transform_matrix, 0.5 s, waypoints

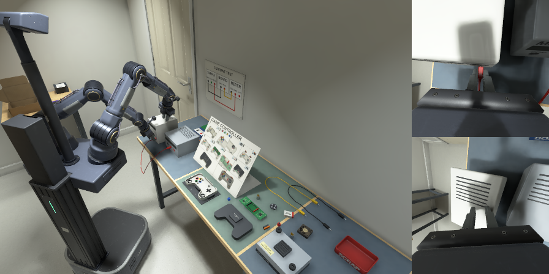R 539 -281 173, 22 33 -92, -32 -87 -38, 22. L 451 -215 46, 42 -11 -90, -58 -80 -17, 11. Base. Camera -744 -1025 980, 78 28 -56, 32 -95 -2
right matrix: 0.922 -0.320 0.217 0.539 -0.377 -0.867 0.326 -0.281 0.084 -0.382 -0.920 0.173; gripper: 0.022
left matrix: 0.700 -0.580 0.416 0.451 -0.595 -0.796 -0.109 -0.215 0.394 -0.172 -0.903 0.046; gripper: 0.011
base: 0.000 0.000 0.000

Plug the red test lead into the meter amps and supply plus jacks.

right matrix: 0.919 -0.328 0.216 0.539 -0.385 -0.863 0.328 -0.280 0.079 -0.384 -0.920 0.162; gripper: 0.023
left matrix: 0.685 -0.588 0.430 0.454 -0.601 -0.790 -0.121 -0.217 0.411 -0.176 -0.895 0.048; gripper: 0.000
base: 0.000 0.001 0.000
